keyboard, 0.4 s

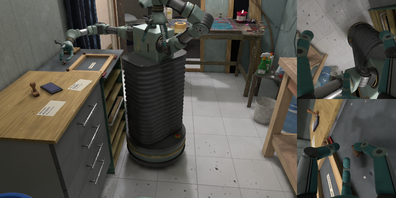R -649 627 1697, -12 48 -87, 7 88 47, 36, tips 0 -26 146, 23 13 147, -23 13 147. L 44 389 1296, 0 100 0, -99 0 16, 142, tips 0 82 147, 71 -41 147, -71 -41 147. Base. Camera 1599, -1 51 86, 100 2 0

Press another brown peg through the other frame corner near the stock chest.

R> a1 f22 x1
